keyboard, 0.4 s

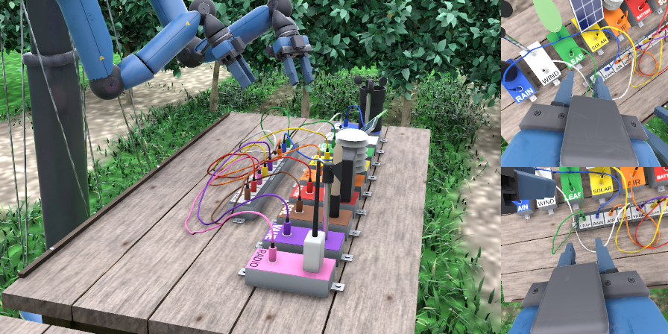R -3 366 1718, 56 81 -16, -28 0 -96, 40. L 149 365 1743, 28 82 -50, -87 0 -49, 40. Base. Camera 582, 0 34 94, 100 -1 0

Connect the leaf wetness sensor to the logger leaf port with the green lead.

esc
